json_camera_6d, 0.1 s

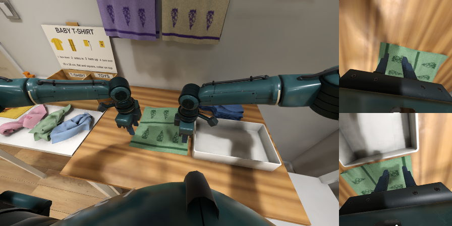R 64 93 538, 1 68 74, -17 73 -66, 37. L -154 65 562, 1 67 74, 18 -73 66, 36. Base. Head 10 45. Camera 1293, 0 -71 -71
{"right": {"position": [0.064, 0.093, 0.538], "rotation": [0.985, 0.119, -0.124, -0.171, 0.728, -0.664], "gripper": 0.037}, "left": {"position": [-0.154, 0.065, 0.562], "rotation": [-0.984, -0.124, 0.124, 0.175, -0.733, 0.658], "gripper": 0.036}, "base": [0.000, 0.000, 0.000], "head": [0.174, 0.784]}

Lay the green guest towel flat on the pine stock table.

{"right": {"position": [0.063, 0.121, 0.539], "rotation": [0.985, 0.117, -0.125, -0.172, 0.701, -0.693], "gripper": 0.037}, "left": {"position": [-0.156, 0.093, 0.564], "rotation": [-0.985, -0.126, 0.122, 0.175, -0.706, 0.687], "gripper": 0.036}, "base": [0.000, 0.000, 0.000], "head": [0.172, 0.784]}
